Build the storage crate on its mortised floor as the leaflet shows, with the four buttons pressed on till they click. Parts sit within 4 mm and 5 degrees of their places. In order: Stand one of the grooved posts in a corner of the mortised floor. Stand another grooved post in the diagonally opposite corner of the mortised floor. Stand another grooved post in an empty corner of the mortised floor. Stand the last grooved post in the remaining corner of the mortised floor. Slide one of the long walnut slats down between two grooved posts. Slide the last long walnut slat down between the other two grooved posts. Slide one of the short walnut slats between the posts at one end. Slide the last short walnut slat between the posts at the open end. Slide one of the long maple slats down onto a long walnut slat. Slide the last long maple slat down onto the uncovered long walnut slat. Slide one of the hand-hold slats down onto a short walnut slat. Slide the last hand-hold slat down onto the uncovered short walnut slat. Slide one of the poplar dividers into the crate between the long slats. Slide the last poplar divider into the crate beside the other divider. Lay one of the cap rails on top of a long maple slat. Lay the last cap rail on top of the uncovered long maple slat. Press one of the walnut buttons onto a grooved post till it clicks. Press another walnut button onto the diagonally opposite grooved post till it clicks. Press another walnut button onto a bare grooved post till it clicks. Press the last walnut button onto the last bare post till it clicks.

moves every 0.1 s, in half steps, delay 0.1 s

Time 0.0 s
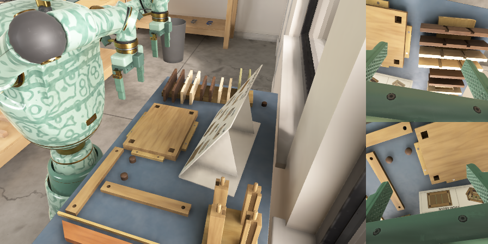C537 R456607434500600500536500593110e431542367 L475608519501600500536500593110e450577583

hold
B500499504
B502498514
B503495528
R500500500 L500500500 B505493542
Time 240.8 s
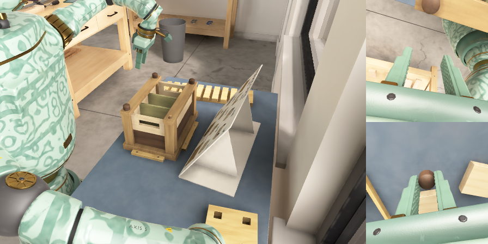C537 R504659304501600500469500405023e435582308 L454614497475597506475500403044e418557547

R488456583
R488450595
R486450601
R487450599e509464511
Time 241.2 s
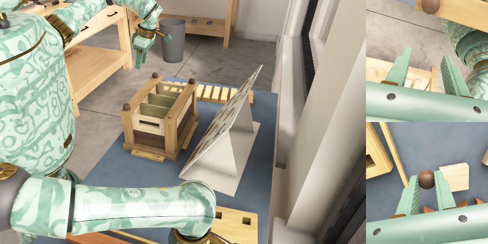C537 R502651320501600499469500405023e434576306 L454614497475597506475500403044e418557547

R487452599502498501500e514462519
R486450601e516466523
R486448601502498501500
R487450599
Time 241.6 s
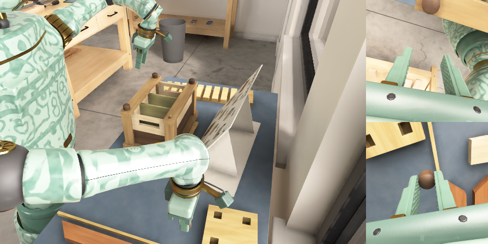C537 R499641341501600500470500405023e436569309 L454614497475597506475500403044e419557547

R488448598500496500500
R488448598500496500500
R485444598
R485444598502498501500
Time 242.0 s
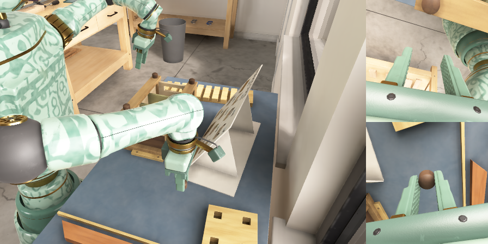C537 R496628363501600499472499404023e441562319 L454614497475597506475500403044e419557547

R487446597502496501500
R487448597
R485452598500498500500
R485458603500498500500
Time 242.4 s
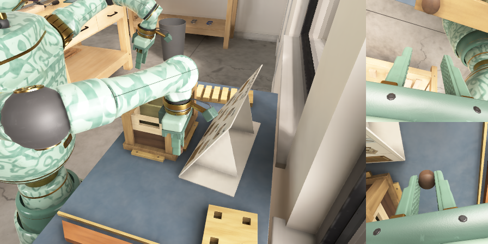C537 R494619381500600500474500403023e444557327 L454614497475597506475500403044e419557547

R485466605
R484472607
R485478610
R485490605
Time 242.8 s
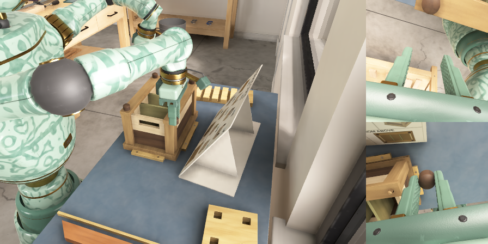C537 R490612403500600499475499403023e448553343 L454614497475597506475500403044e419557547

R485502603
R487520585
R490536558
R495542530 L498498499
